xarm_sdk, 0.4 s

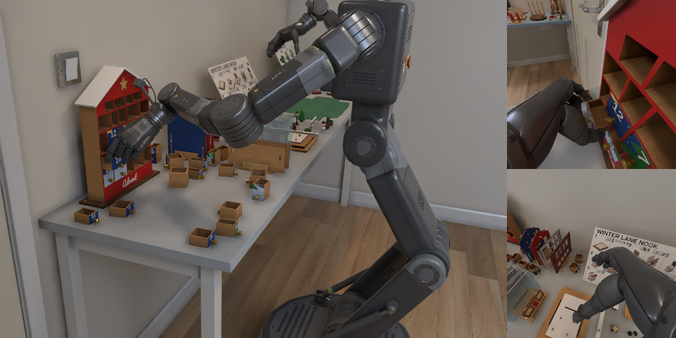R 382 -460 338, 0 50 -87, 100 0 0, 96, tips 15 -12 123, 21 106 124, 4 106 125, -13 107 122, -28 104 102. L 602 335 138, 59 0 -81, 0 -100 1, 36, tips 15 -11 124, 16 -80 125, 6 -45 63, -10 -43 56, -22 -42 51. Base. Camera -179 1388 587, 32 -88 -35, -94 -35 3
right.set_servo_cartesian([382.1, -460.4, 337.6, -179.9, -30.1, 90.1])
right.set_gripper_position(850)
right.move_thumb(14.9, -12.0, 123.1)
right.move_index(21.1, 105.7, 124.2)
right.move_middle(3.9, 106.3, 125.3)
right.move_ring(-12.5, 106.7, 121.6)
right.move_little(-28.2, 104.4, 102.2)
left.set_servo_cartesian([602.0, 335.3, 137.6, 179.6, -36.2, 0.4])
left.set_gripper_position(321)
left.move_thumb(15.5, -11.3, 124.2)
left.move_index(15.7, -80.0, 125.3)
left.move_middle(6.1, -45.3, 62.7)
left.move_ring(-10.4, -42.9, 55.7)
left.move_little(-22.0, -41.8, 51.1)
base.move(0.0, 0.0, 0.0)

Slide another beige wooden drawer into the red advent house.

right.set_servo_cartesian([382.6, -461.2, 337.1, -179.9, -30.2, 90.1])
left.set_servo_cartesian([615.1, 334.8, 137.5, 179.5, -35.7, 0.5])
left.set_gripper_position(207)
left.move_thumb(15.6, -10.1, 124.3)
left.move_index(15.4, -81.0, 125.3)
left.move_middle(6.1, -44.5, 62.5)
left.move_ring(-10.7, -43.2, 55.4)
left.move_little(-21.3, -41.0, 51.3)
base.move(-0.2, 0.2, 0.0)
